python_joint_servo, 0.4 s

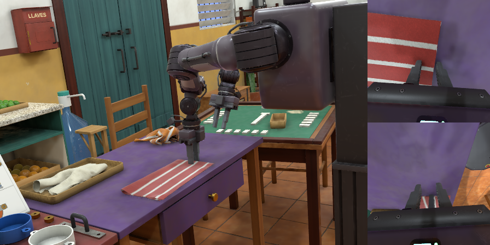R joints 101 61 -121 95 -50 21 36, 506 -265 896, 8 42 -90, -100 0 -8, 30. L joints 84 -15 -117 49 -69 10 -20, 511 -74 814, 1 6 -100, 5 -100 -6, 29. Torso joints 746. Base. Camera -408 1166 1341, 59 -77 -24, -81 -58 -11
right.servo_j([1.756, 1.072, -2.114, 1.656, -0.867, 0.366, 0.620])
right.gripper.move(0.030)
left.servo_j([1.463, -0.260, -2.048, 0.850, -1.210, 0.175, -0.348])
left.gripper.move(0.029)
torso.move(0.746)
base.move(0.000, 0.000, 0.000)

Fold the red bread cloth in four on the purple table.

right.servo_j([1.755, 1.070, -2.114, 1.653, -0.866, 0.368, 0.620])
left.servo_j([1.452, -0.265, -2.055, 0.836, -1.204, 0.176, -0.353])
left.gripper.move(0.026)
